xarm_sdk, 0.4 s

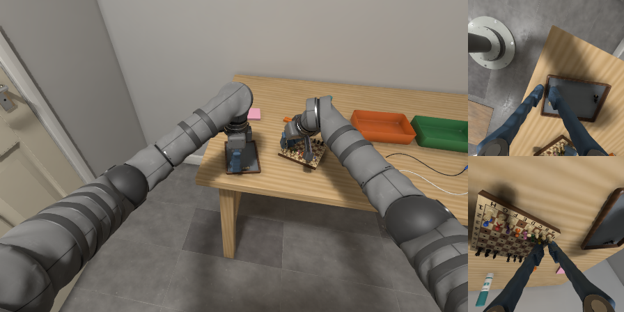R 770 -31 37, 43 24 -87, -44 90 2, 10. L 618 126 46, 0 0 -100, 96 27 0, 12. Camera 99 17 629, 68 15 -71, 21 -98 0
right.set_servo_cartesian([770.5, -31.1, 37.2, 178.4, 29.6, -154.8])
right.set_gripper_position(69)
left.set_servo_cartesian([617.6, 126.2, 45.9, 179.9, 0.0, 105.9])
left.set_gripper_position(82)

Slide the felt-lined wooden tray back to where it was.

right.set_servo_cartesian([776.4, -28.6, 67.6, 178.3, 29.5, -154.9])
left.set_servo_cartesian([618.0, 126.6, 68.4, 179.9, -0.1, 105.9])
